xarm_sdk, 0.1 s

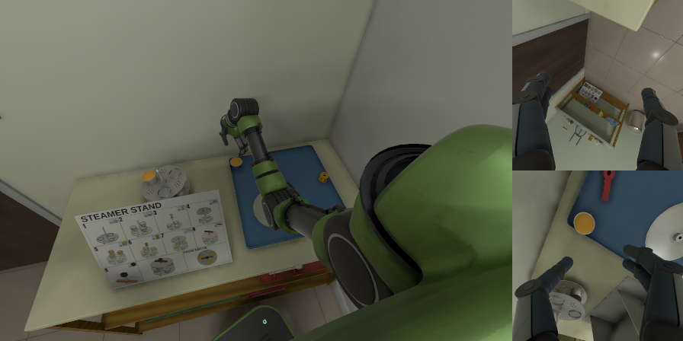R 693 -317 185, 0 0 -100, -95 -31 0, 72, tips 0 -45 145, 12 44 147, -12 44 147. L 531 583 149, 50 31 -81, -87 19 -46, 126, tips 0 75 145, 12 -74 147, -12 -74 147. Base. Head -33 51. Camera 98 -40 849, 52 -34 -78, -54 -84 0
right.set_servo_cartesian([692.7, -317.5, 185.1, 179.9, -0.2, -71.9])
right.set_gripper_position(487)
right.move_thumb(0.0, -45.1, 145.5)
right.move_index(11.5, 44.2, 146.6)
right.move_middle(-11.5, 44.4, 146.8)
left.set_servo_cartesian([530.8, 583.0, 149.2, -150.6, 21.0, -90.9])
left.set_gripper_position(850)
left.move_thumb(0.0, 75.2, 145.4)
left.move_index(11.5, -74.1, 146.5)
left.move_middle(-11.5, -74.1, 146.5)
base.move(0.0, 0.0, 0.0)
head.move(-33.0, 51.4)

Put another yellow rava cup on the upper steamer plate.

right.set_servo_cartesian([715.7, -326.2, 142.9, 180.3, 0.1, -71.5])
right.set_gripper_position(505)
right.move_thumb(0.0, -46.2, 145.4)
right.move_index(11.5, 45.6, 146.5)
right.move_middle(-11.5, 45.9, 146.7)
left.set_servo_cartesian([531.0, 582.9, 149.1, -150.6, 21.1, -90.9])
base.move(-0.1, -0.1, 0.0)
head.move(-33.2, 51.4)
